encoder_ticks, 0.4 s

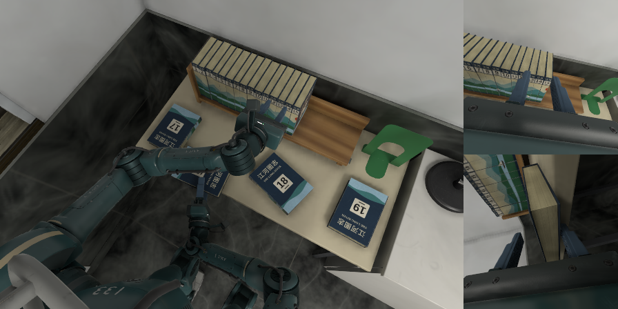R joints 42 -2 -115 74 -50 -70 26, 409 156 786, 88 47 -10, -9 -6 -99, 62. L joints 60 10 -58 95 -1 -84 -121, 625 12 1083, 92 1 -40, 1 -100 -1, 35. Torso joints 417. Base. Camera 263 -112 1695, 30 24 -92, 50 -87 -7
2526,2026,742,2885,1483,1254,2348,62,2732,2156,1384,3125,2039,1096,668,35,417,0,0,2048

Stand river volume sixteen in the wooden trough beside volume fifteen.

2526,2026,743,2881,1479,1256,2354,16,2732,2156,1384,3125,2039,1096,668,35,417,0,0,2048
